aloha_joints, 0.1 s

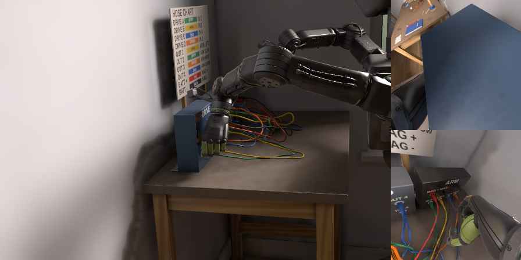R joints 137 64 -123 116 -107 89 -76, 471 -357 163, 15 10 -98, 58 -81 0, 26, tips 17 18 107, 17 75 108, 6 44 74, -10 40 66, -21 39 59. L joints 111 14 -124 77 -84 86 -27, 573 143 39, 20 -18 -96, 4 -98 20, 0, tips 17 -36 105, 18 -57 107, 6 -43 66, -9 -40 59, -21 -39 53. Torso joints 256. Base. Camera 137 1486 504, 32 -91 -26, -95 -31 -7
[1.945, 0.248, -2.159, 1.337, -1.467, 1.505, -0.478, 0.00, 0.017, -0.036, 0.105, 0.018, -0.057, 0.107, 0.006, -0.043, 0.066, -0.009, -0.040, 0.059, -0.021, -0.039, 0.053, 2.391, 1.123, -2.146, 2.024, -1.867, 1.560, -1.330, 0.27, 0.017, 0.018, 0.107, 0.017, 0.075, 0.108, 0.006, 0.044, 0.074, -0.010, 0.040, 0.066, -0.021, 0.039, 0.059, 0.256, 0.000, 0.000, 0.000]

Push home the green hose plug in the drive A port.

[1.946, 0.251, -2.157, 1.333, -1.461, 1.511, -0.499, 0.00, 0.019, -0.048, 0.099, 0.022, -0.043, 0.099, 0.006, -0.043, 0.064, -0.009, -0.041, 0.058, -0.021, -0.040, 0.053, 2.391, 1.123, -2.146, 2.024, -1.867, 1.561, -1.329, 0.27, 0.016, 0.018, 0.107, 0.017, 0.075, 0.108, 0.006, 0.044, 0.074, -0.010, 0.040, 0.065, -0.022, 0.040, 0.059, 0.256, 0.000, 0.000, 0.000]
